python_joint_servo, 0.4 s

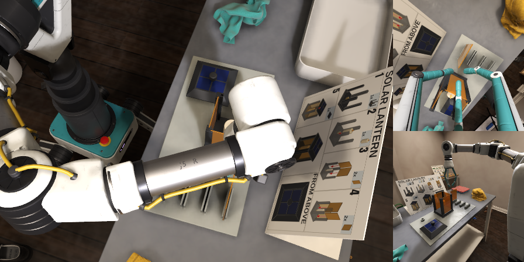R joints 117 34 -104 75 -73 92 32, 622 -143 205, -1 0 -100, -99 -13 1, 29, tips 0 -21 199, 18 11 199, -18 11 199. Torso joints 275. Camera 644 -431 1027, -15 36 -92, 91 40 1
arm.servo_j([2.039, 0.596, -1.822, 1.313, -1.269, 1.613, 0.558])
arm.gripper.move(0.029)
arm.move_thumb(0.000, -0.021, 0.199)
arm.move_index(0.018, 0.011, 0.199)
arm.move_middle(-0.018, 0.011, 0.199)
torso.move(0.275)

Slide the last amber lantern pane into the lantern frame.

arm.servo_j([2.005, 0.675, -1.838, 1.345, -1.314, 1.580, 0.504])
arm.move_index(0.019, 0.011, 0.199)
